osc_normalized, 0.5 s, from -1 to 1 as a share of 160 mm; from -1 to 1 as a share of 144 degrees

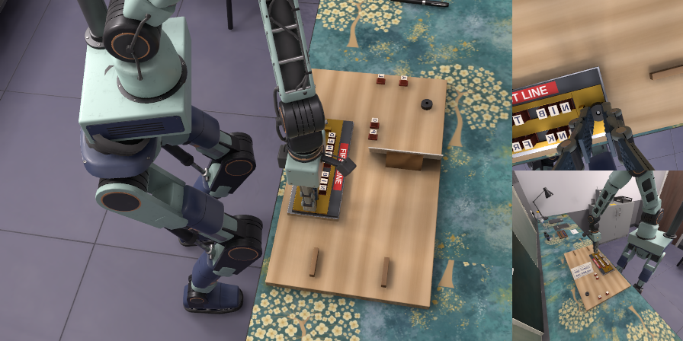R 333 -258 71, 1 0 -100, -25 -97 0, 15. Camera 319 -952 1270, -6 54 -84, 99 -5 -11

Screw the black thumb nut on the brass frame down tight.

[0.001, -0.004, 0.058, 0.003, 0.000, -0.195, 0.54]
